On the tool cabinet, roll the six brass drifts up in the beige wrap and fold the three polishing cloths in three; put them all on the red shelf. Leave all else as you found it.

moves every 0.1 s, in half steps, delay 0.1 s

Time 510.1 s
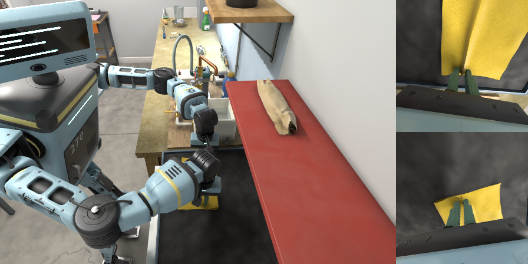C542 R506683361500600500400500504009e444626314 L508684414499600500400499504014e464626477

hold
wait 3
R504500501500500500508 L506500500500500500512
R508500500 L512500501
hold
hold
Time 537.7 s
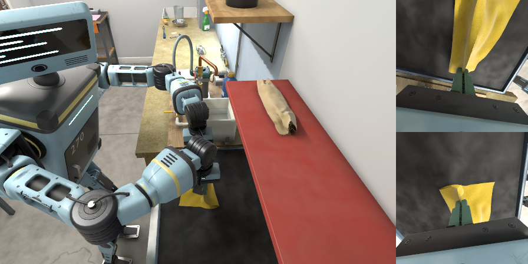C542 R506672365506600500400506493002e444620313 L503672410507600501401507493003e464621478

R493474496502500492500 L493474496500500492500
R493474496501500490500 L493474496501500490500
R493476496501500488500 L491474496501500488500e498476506
R491476496501500488500 L491476496501500488500
R491478494501500490500 L493478496501500490500
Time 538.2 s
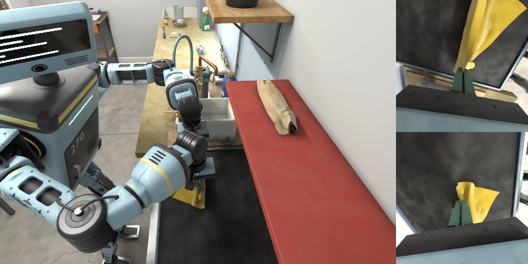C542 R504665364516599501402516493002e441617307 L500664409517599501402517493003e464615480

R493484496500500492500 L493484496500500492500
R497488497500500492500 L495488497500500492500
R497490497500500494500 L497490497502500494500
hold
hold
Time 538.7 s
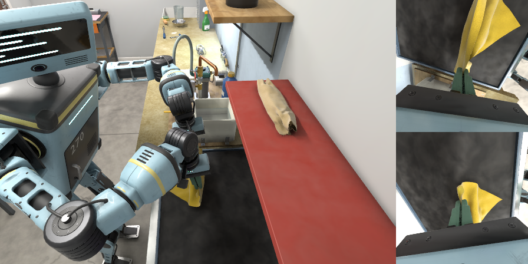C542 R502661363524597501403524493002e439616304 L499660408524597502403524493003e464613480

hold
hold
hold
hold
R504504501 L504504501
R510506503 L508508502501502498500
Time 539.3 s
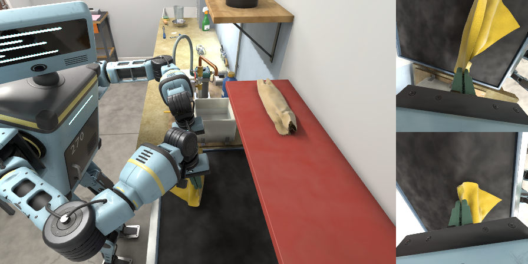C542 R502661363523597501403523493002e439616304 L499661408524597502403524493003e464613480

R514508502500502500500 L512512501
R516508502 L514514502500502500500
R518510503502502499500 L516516502500502500500
R518510503502502499500 L518516503
R518510503 L516516502500502500500
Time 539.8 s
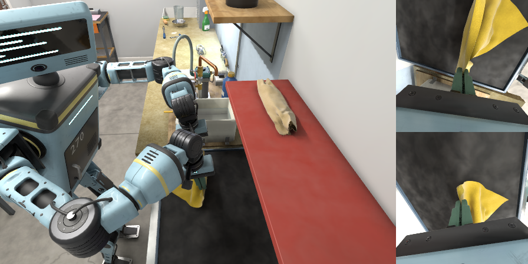C542 R507663364524597502403524495002e441617306 L503664408524597502403524495003e464616480

R518510503500502500500 L516516502501504498500
R518510503501504498500 L516516502
R519510505 L516514502500502500500
R520512503500502500500 L516512502500502500500
R520514503500502500500 L514514502500504500500
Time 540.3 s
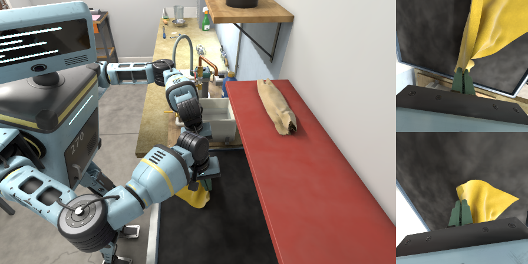C542 R512666365524597502403524497002e443618310 L508668409525597501403525497003e464618479

R517514505500502500500 L514514504
R518512503502504501500 L514514504502502501500
R515514504 L512516501
R514518504500502500500 L510518501500502500500
R506520502499502504500 L508520502499504504500
